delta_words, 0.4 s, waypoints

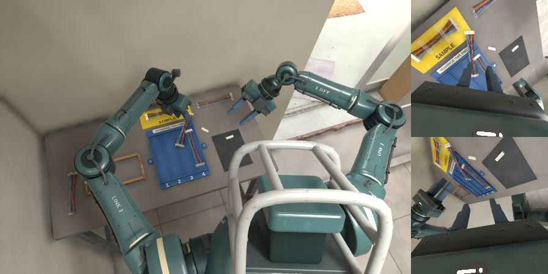R 108 845 516, -66 69 -30, 75 55 -37, 46. L -75 902 554, 28 96 0, 84 -24 -49, 30. Base. Camera 1812, 1 89 46, 100 -1 0

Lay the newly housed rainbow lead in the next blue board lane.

R right 0 L right 12 down 34 away 48 tipnear 8 ccw 15 tipleft 19 open 8 B500500500
